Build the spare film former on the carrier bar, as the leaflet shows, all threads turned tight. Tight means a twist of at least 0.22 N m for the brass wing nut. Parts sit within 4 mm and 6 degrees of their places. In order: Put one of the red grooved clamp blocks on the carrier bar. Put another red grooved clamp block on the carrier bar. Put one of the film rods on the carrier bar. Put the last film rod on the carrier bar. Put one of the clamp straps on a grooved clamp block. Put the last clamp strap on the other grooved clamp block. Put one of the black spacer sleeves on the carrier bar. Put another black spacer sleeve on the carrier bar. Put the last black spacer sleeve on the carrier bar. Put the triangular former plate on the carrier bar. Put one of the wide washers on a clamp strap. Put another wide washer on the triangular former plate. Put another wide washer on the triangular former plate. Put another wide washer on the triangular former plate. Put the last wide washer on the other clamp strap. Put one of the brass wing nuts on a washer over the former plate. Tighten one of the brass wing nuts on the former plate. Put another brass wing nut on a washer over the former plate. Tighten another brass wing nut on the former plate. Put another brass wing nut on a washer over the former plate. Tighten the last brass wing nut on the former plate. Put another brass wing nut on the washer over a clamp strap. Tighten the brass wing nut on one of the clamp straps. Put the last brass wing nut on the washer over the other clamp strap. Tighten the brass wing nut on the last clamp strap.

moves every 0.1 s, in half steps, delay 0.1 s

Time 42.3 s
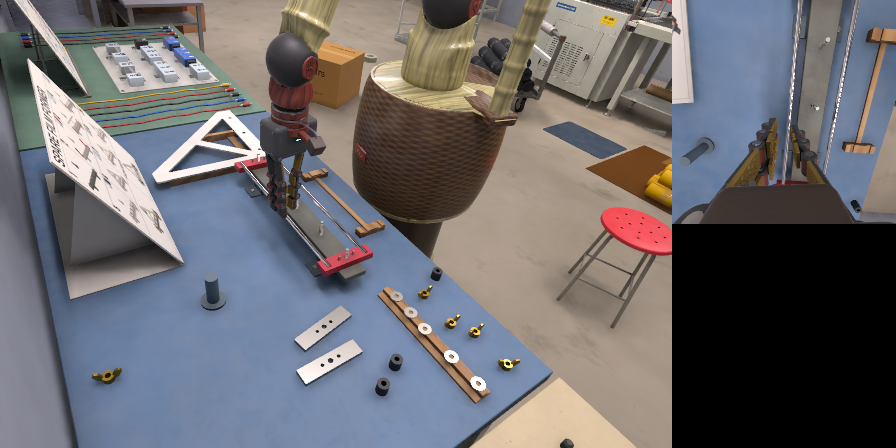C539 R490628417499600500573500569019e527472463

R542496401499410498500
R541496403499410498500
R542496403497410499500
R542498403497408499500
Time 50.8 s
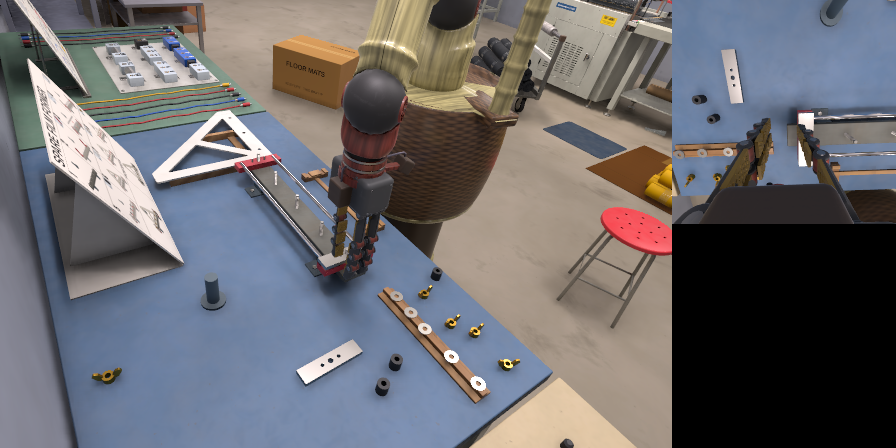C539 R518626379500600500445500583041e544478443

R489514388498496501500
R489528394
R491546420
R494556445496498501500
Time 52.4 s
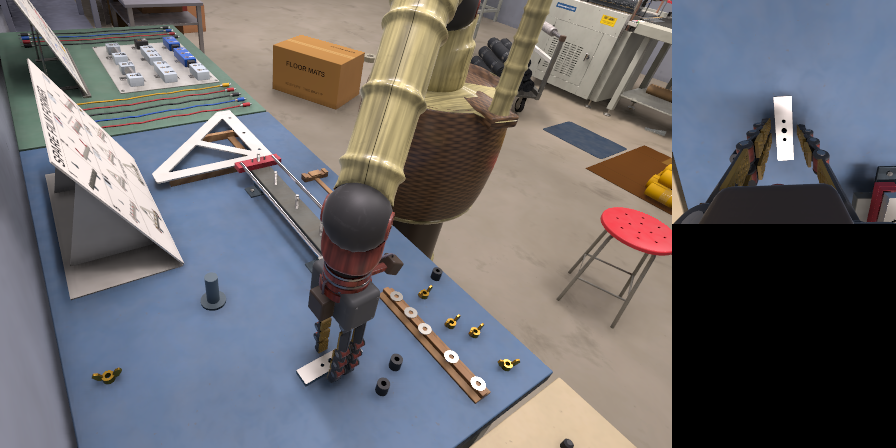C539 R514647347499600500443500582041e541508422

hold
hold
hold
R501496502
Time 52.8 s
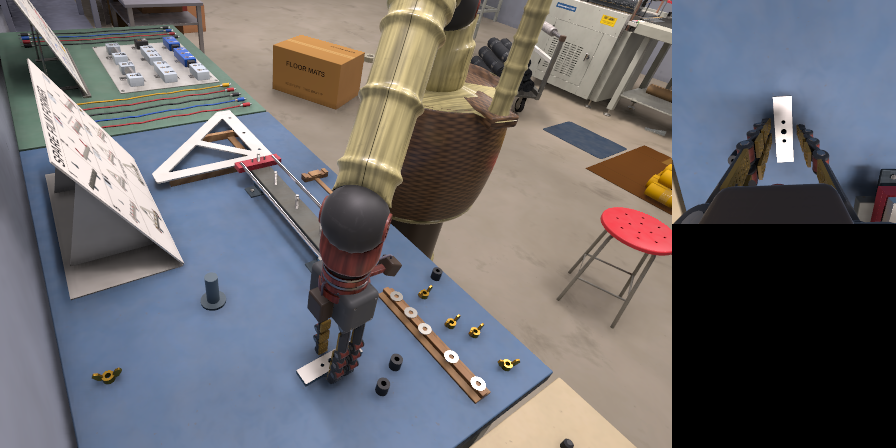C539 R514648347500600499443501582039e541508422

hold
hold
hold
hold
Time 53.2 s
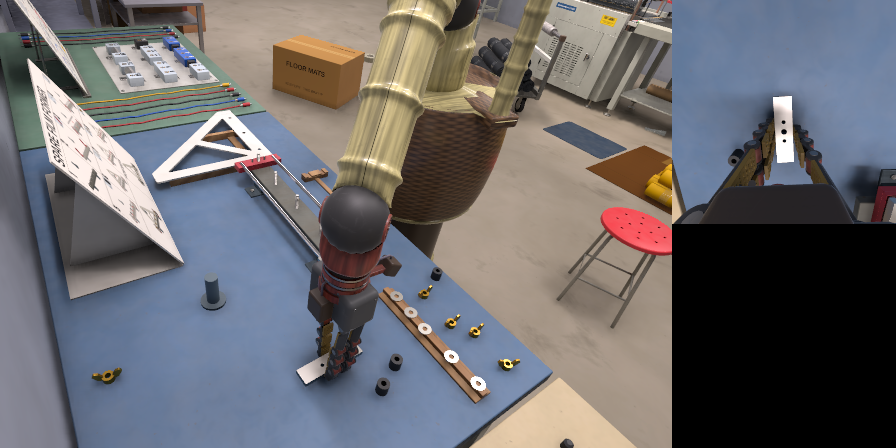C539 R514648347500600499443501582027e541508422

R501494502
R501486504
R499472504
R498444511
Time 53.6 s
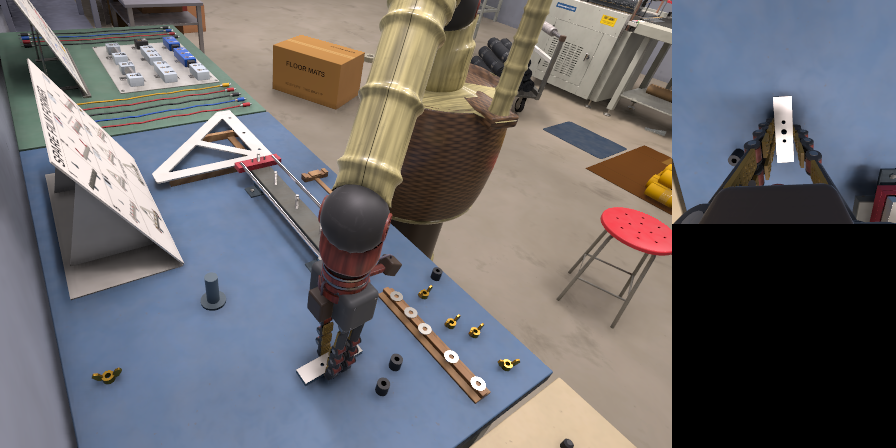C539 R514647347500600499443501582027e541508422

R495420521
R487404543
R478404565
R468418590502500499500
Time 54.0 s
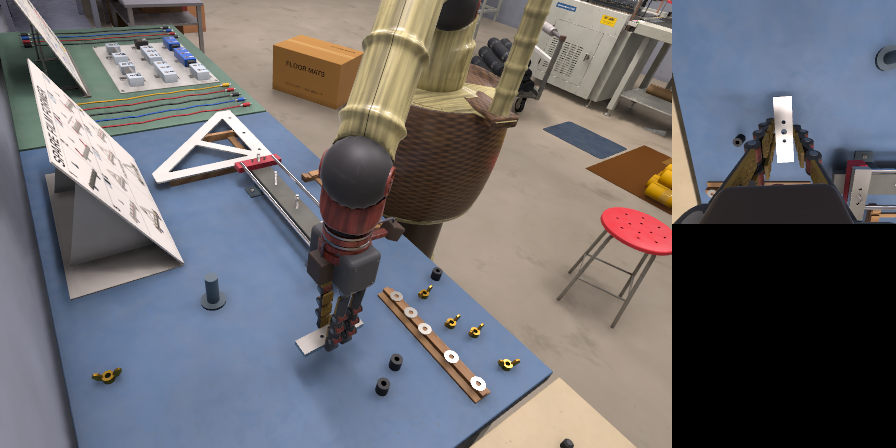C539 R512632353500600498443501582027e541497428

R460440609
R456466623
R453482628
R454492630503502501500
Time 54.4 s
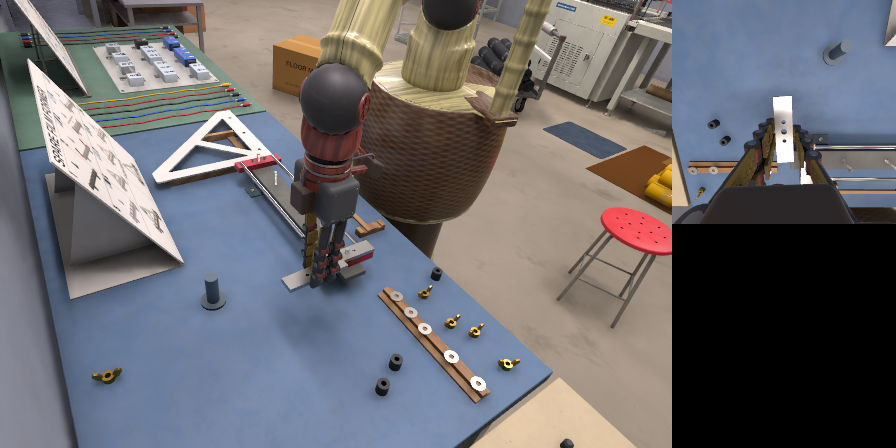C539 R504622374500600498443502582027e538481442

R454496630
R455496632
R453496633502502499500
R453496633
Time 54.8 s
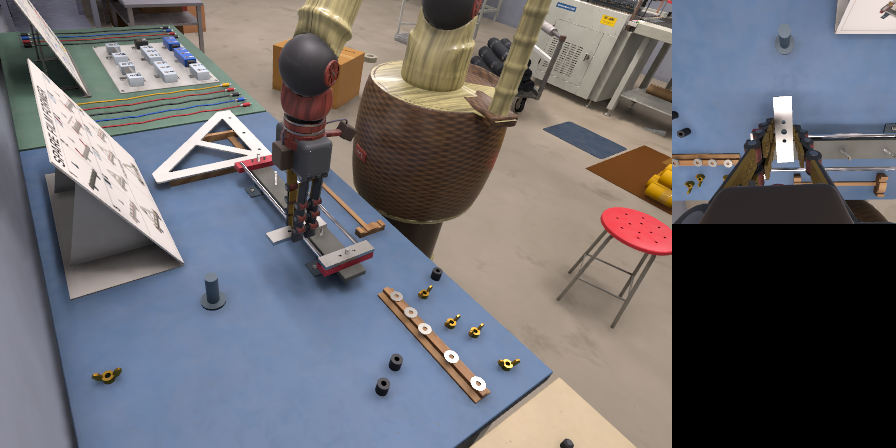C539 R495622400500600498444501583027e534473455

R452496631
R454496630
R455496632
R453498633503502501500
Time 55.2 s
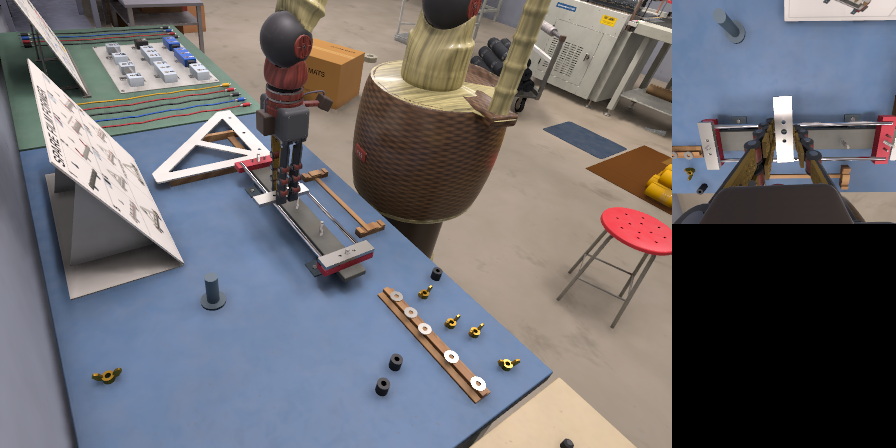C539 R485622426500600498444502583027e529468469

R453498633
R452498629
R455500628
R459504620
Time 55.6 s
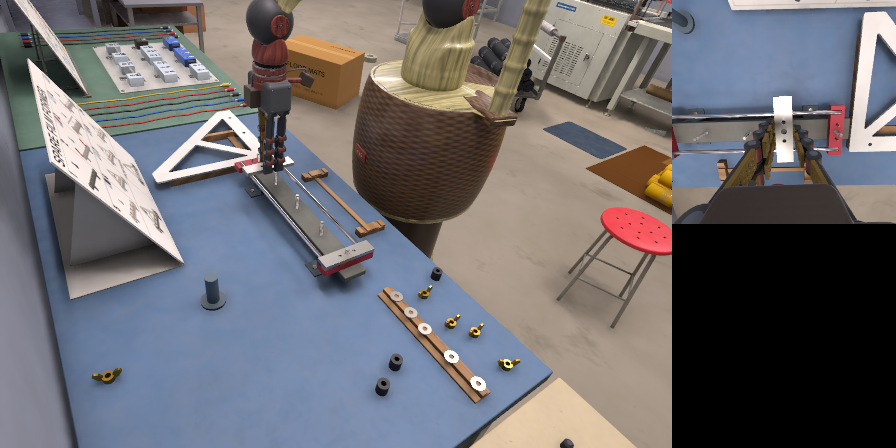C539 R476622451500600498445502583027e524465482

R462508611
R469514587
R478516565503502501500
R488514538
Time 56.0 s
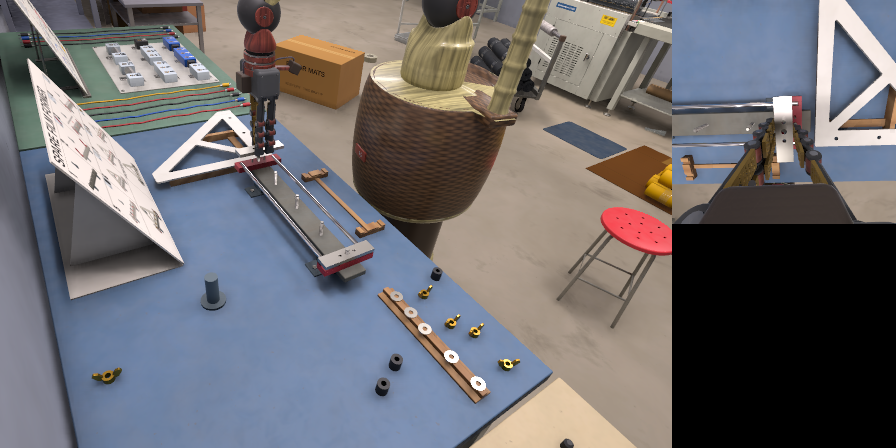C539 R469625471500600499445501584027e519465492

R495510521
R499506509
hold
hold
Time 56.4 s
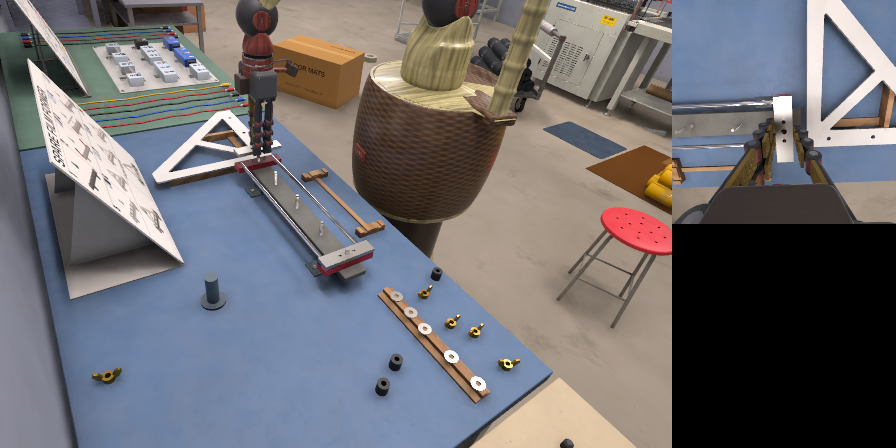C539 R468627475500600500446500584027e516467494

hold
R501498502
R503502503
R503506503
R503508503
R501508502
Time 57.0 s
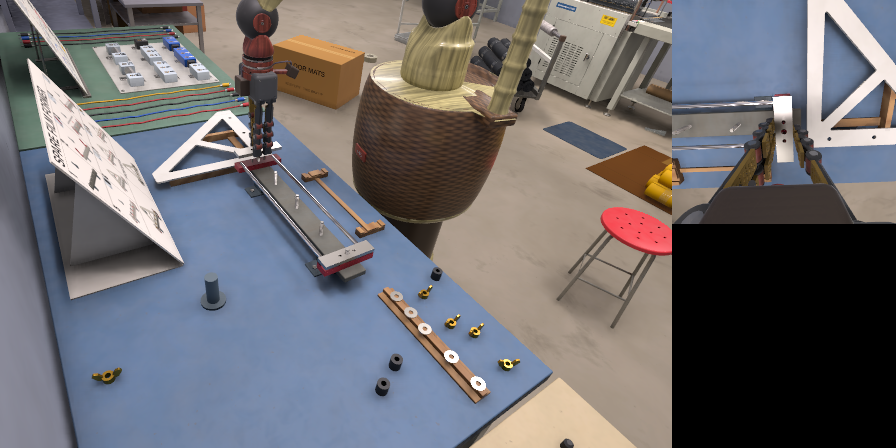C539 R468628475500600500446500584027e516468494

R501506502
R501506502
R501506502
R501508502
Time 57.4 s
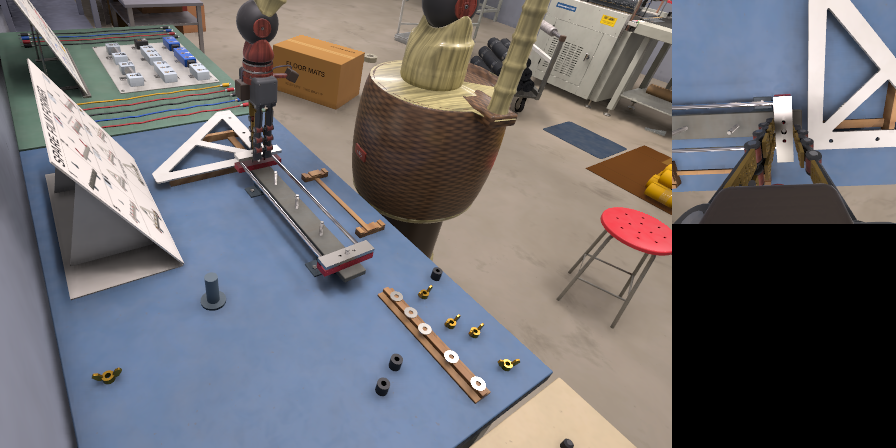C539 R468630475500600500446500584027e514469493

R501506502
R501506502
R501506502
R501504504
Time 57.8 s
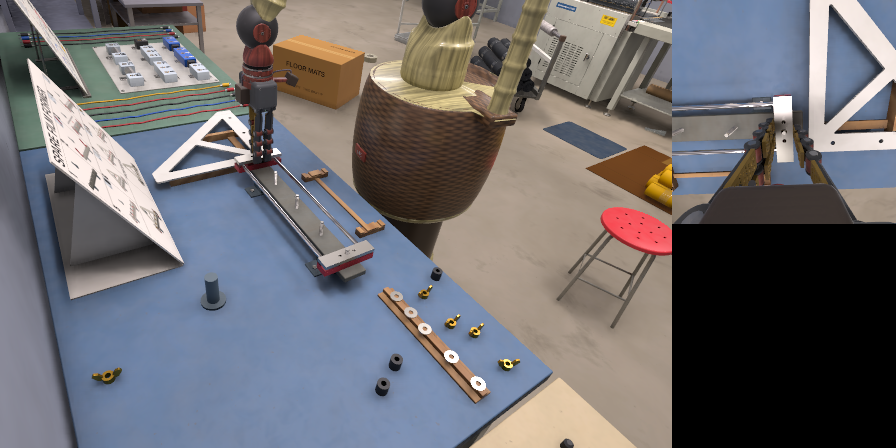C539 R468633475500600500446500584027e513471493

hold
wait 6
R501498504500500500511
hold
hold
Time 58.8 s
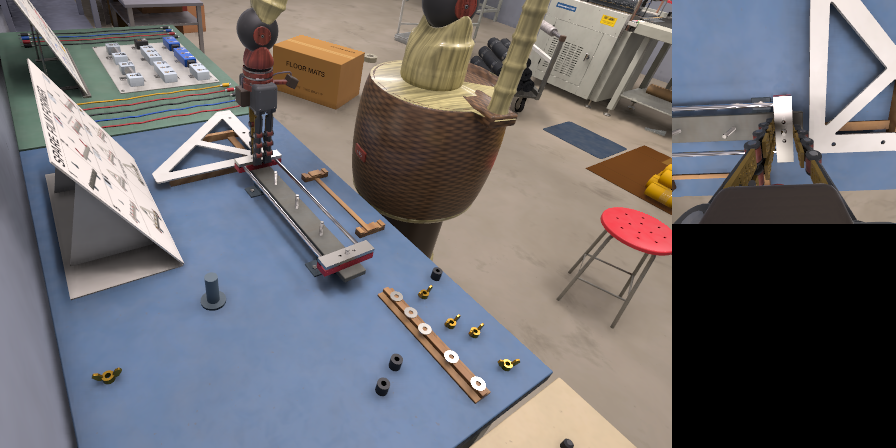C539 R468634475500600500446500584027e512471492

hold
hold
hold
hold
